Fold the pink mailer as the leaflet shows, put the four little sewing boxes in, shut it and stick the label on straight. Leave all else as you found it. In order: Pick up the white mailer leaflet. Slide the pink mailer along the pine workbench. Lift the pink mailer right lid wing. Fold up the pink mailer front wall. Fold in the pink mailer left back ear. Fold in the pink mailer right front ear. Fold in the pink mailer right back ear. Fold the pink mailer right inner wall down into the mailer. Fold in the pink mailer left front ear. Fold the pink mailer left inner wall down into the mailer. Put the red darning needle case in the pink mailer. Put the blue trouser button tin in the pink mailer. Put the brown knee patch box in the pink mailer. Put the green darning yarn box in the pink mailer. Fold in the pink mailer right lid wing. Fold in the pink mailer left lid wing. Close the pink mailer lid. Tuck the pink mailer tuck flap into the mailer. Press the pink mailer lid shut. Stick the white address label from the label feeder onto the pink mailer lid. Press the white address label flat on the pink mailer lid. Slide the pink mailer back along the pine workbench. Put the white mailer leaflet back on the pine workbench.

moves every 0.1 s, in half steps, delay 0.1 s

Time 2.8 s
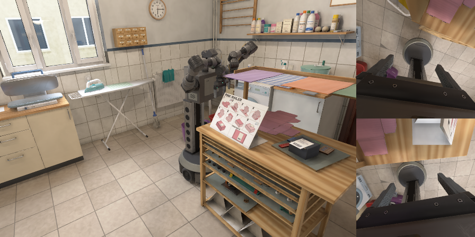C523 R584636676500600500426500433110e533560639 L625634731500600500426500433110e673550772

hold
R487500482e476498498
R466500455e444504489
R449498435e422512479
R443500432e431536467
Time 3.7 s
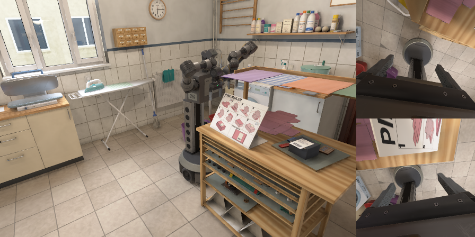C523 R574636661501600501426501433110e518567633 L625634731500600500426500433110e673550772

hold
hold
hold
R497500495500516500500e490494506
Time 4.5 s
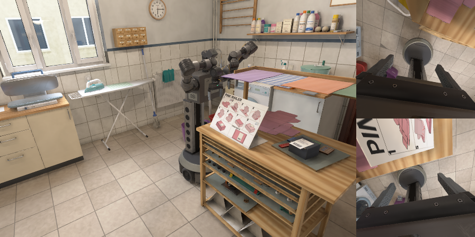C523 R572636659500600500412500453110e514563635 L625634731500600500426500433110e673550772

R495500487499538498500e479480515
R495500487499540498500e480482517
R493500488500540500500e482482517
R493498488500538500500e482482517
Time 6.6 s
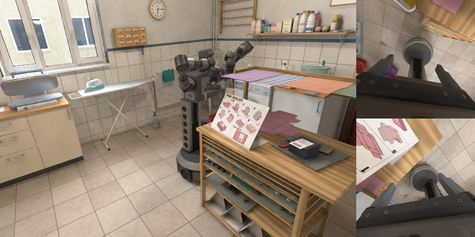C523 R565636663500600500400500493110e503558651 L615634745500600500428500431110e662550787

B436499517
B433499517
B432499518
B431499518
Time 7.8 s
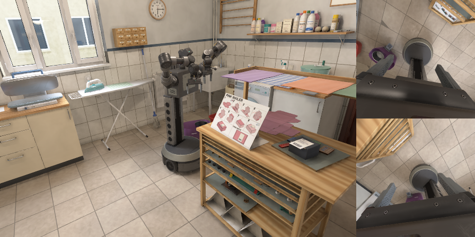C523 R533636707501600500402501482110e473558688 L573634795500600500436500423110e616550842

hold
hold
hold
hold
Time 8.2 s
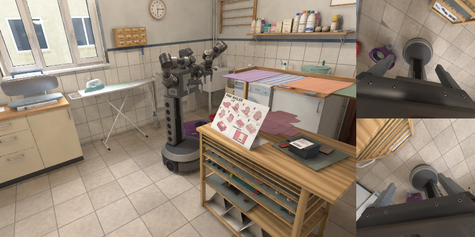C523 R533636707500600500402500482110e474558688 L574634794500600500436500423110e616550842

hold
hold
hold
R498492501e500494500 L498494501e500494500
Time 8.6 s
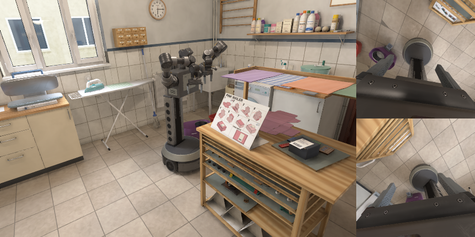C523 R534636707500600500402500482110e474558688 L574634794500600500436500423110e616550842

R498484501e500484500 L498484501e500484500
R500476500e500474500 L500474500e500474500
R500468500e502468499 L500468500e500468500
R500460500e500462500 L500460500e500462500
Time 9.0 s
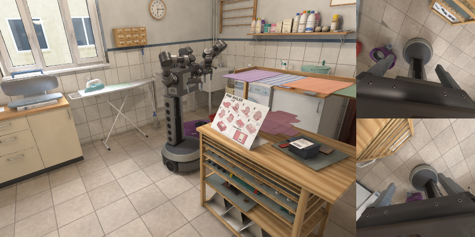C523 R534631707500600500402500482110e474553688 L574630794500600500436500423110e616545842

R500452500e499456503 L500452500e499456503
R500446500e498452504 L500446500e499454505
R501450502e499454503 L501450502e498454504
R501454502e500454500 L500454500e500454500
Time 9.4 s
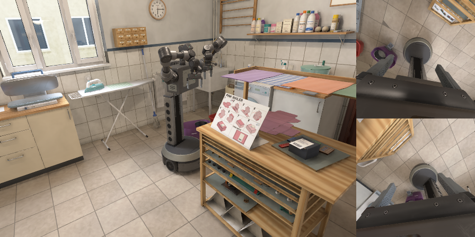C523 R534621707501600500402501482110e473544689 L574619794500600500436500423110e616536843

R500456500e500454500 L500456500e500454500
R499454498e500456500 L500454500e500456500
R500456500e500458500 L500456500e500456500
R501458502e500458500 L500458500e500458500
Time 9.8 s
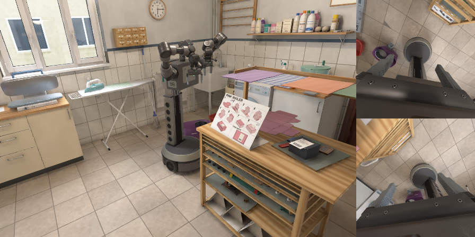C523 R534612707500600500402500482110e473535689 L574610794500600500436500423110e616527843

R500458500e500458500 L500458500e500458500
R500458500e500458500 L500460500e502458499
R500456500e500456500 L500456500e500456500
R500456500e500456500 L500456500e500456500
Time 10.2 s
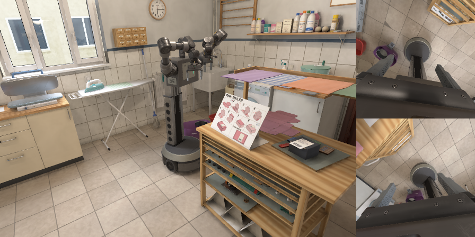C523 R534603707500600500402500482110e473526689 L574602794500600500436500423110e616518843

R500458500e500458500 L498458501e500458500
R498460501e500458500 L498460501e502458499
R500456500e500456500 L500456500e500456500
R500456500e500456500 L500456500e500456500
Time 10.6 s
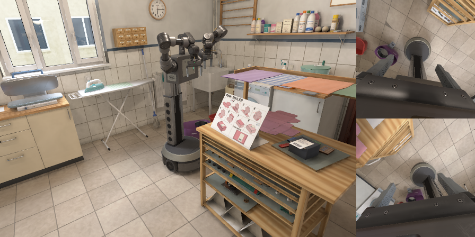C523 R534595707500600500402500482110e473517689 L574593794500600500436500423110e615509843

R500458500e502458499 L500458500e502458499
R500458500e502458499 L500458500e502458499
R500454500e500456500 L500456500e500456500
R501454502e500456500 L500454500e498454501
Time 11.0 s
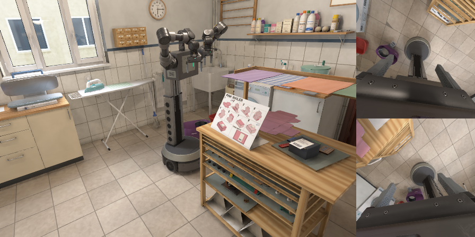C523 R534586707500600500402500482110e473508689 L574584794500600500436500423110e616501843

R499456503e500456500 L500456500e500456500
R498460501e500458500 L501458502e502458499
R500458500e500456500 L501458502e502458499
R502454499e500454500 L500454500e500454500
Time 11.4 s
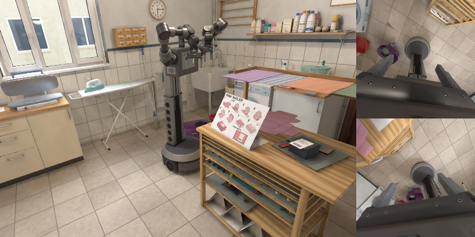C523 R534576707500600500402500482110e473500689 L574574794500600500436500423110e616492843

R500454500e500454500 L500454500e500454500
R500454500e500456500 L500454500e500454500
R498458501e500458500 L498458501e500456500
R500462500e501460497 L498464501e501458497
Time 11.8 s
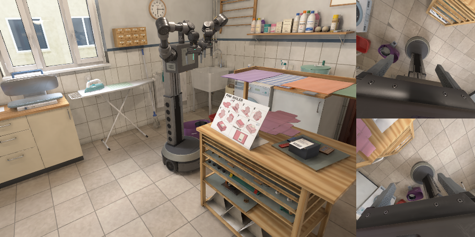C523 R534568707500600500402500482110e473490689 L574566794500600500436500423110e616483843

R500472500e502464496 L500472500e503464493
R500482500e502476496 L500480500e503476493
R500492500 Le501488497
R500496500
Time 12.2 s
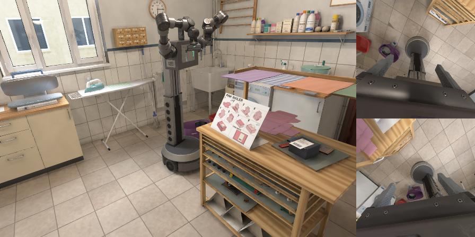C523 R534564707500600500402500482110e474485688 L574562794500600500436500423110e616477841

L500498500
hold
hold
hold
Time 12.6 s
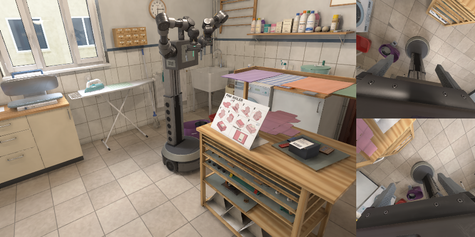C523 R534564707500600500402500482110e474485688 L574562794500600500436500423110e616477842

R505518485497514495495
R508538470491528489491
R510548462490536487500
R510546462492536486489
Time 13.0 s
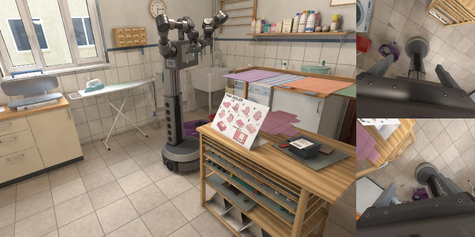C523 R535570702506600495400505498101e473489685 L574562794500600500436500423110e616477842

R510548462491538485500
R508548463489538486495
R509546464489536486500
R509546464489536486495e511522487
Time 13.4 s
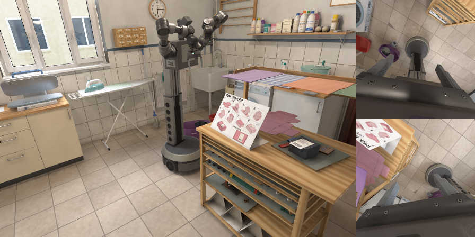C523 R537579694513598486404516523091e474495680 L574562794500600500436500423110e616477842

R510546462489536486500
R508546463490536487496
R507546461490536487500
R508546463489536486495
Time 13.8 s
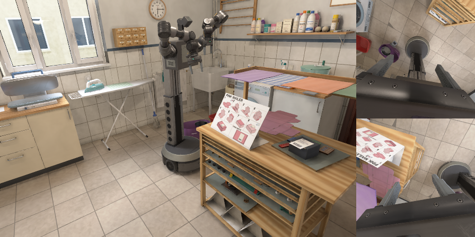C523 R539590686517595474417528548078e477501677 L574562794500600500436500423110e616477842

R508548463489536486500
R511548463490536483496
R512546465491536482500
R514548466490534480497e532530490
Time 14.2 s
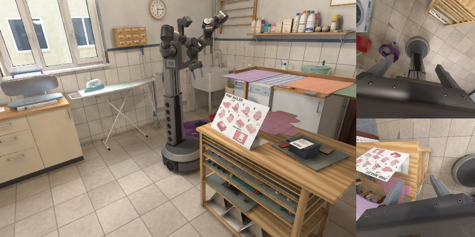C523 R540599679519591464433539563073e483507674 L574562794500600500436500423110e616477842

R517546466491532477500
R520546467490530476497
R522546471491528473500
R524548474492526472500
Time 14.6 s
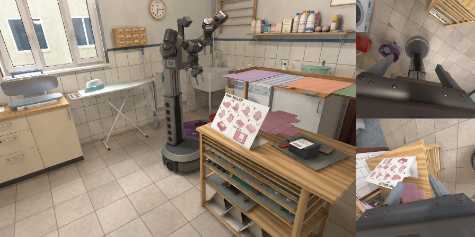C523 R545610672526584453458554573067e489515672 L574562794500600500436500423110e616477842

R527546475491524470500
R530544475490524468496
R531544477491522466500
R531544477491520466500e516574488
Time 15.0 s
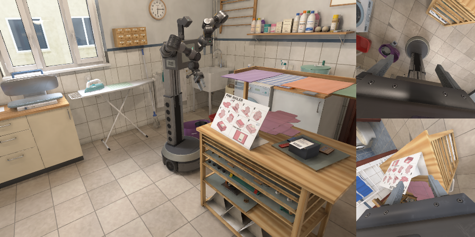C523 R550618667534576444481564575063e495526670 L574562794500600500436500423110e616477842

R531544477491520466500e520578490
R531542477491520466496e520574495
R532540479491520466500e515582498
R532542479491520466500e511586498
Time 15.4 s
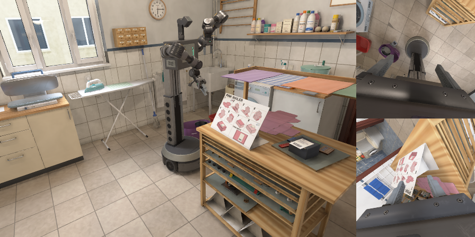C523 R556627662541563434508569571059e499542669 L574562794500600500436500423110e616477842

R529544478491520466500
R529542478491520466496
R529542478491520466500
R529540478491520466500
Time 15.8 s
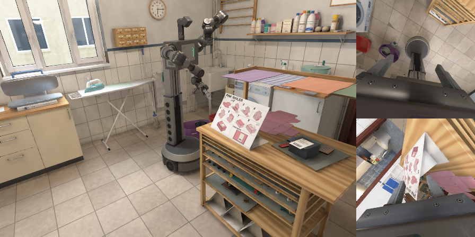C523 R563637657544547423537568563055e502556670 L574562794500600500436500423110e616477842

R527540479491520466500
R528542481491520466497
R527542479489520467500
R527542479491520466500
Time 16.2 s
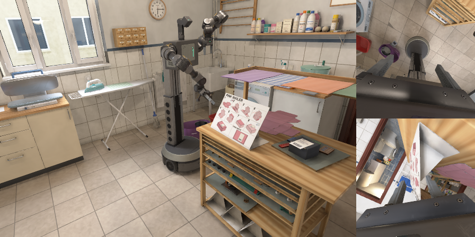C523 R568645652541531414561560551052e510567675 L574562794500600500436500423110e616477842

R527542479491520466500
R525540480493518469500
R516526488495512480500
R507508496498504492497
